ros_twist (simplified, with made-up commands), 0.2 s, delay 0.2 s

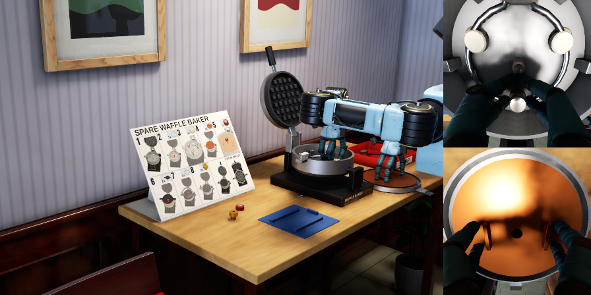R 359 -240 34, 0 0 -100, 0 -100 0, 104, tips 19 -60 131, 19 60 131, -19 60 131, -19 -60 131. L 463 -1 119, 0 0 -100, -1 -100 0, 0, tips 19 6 130, 19 -7 130, -19 -18 130, -19 20 131. Base. Camera -495 1502 664, 68 -68 -28, -71 -71 1

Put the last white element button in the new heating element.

right_twist: {linear: {x: 0.000, y: 0.000, z: 0.000}, angular: {x: 0.00, y: 0.00, z: 0.00}}
right_gripper: {position: 0.104}
right_thumb: {thumb_x: 0.000, thumb_y: 0.000, thumb_z: 0.000}
right_index: {index_x: 0.000, index_y: 0.000, index_z: 0.000}
right_middle: {middle_x: 0.000, middle_y: 0.000, middle_z: 0.000}
right_ring: {ring_x: 0.000, ring_y: 0.000, ring_z: 0.000}
left_twist: {linear: {x: 0.000, y: 0.000, z: 0.000}, angular: {x: 0.00, y: 0.00, z: 0.00}}
left_gripper: {position: 0.039}
left_thumb: {thumb_x: 0.000, thumb_y: 0.034, thumb_z: -0.001}
left_index: {index_x: 0.000, index_y: -0.036, index_z: 0.000}
left_middle: {middle_x: 0.000, middle_y: -0.015, middle_z: 0.005}
left_ring: {ring_x: 0.000, ring_y: 0.015, ring_z: 0.000}
cmd_vel: {linear: {x: 0.000, y: 0.000}, angular: {z: 0.00}}
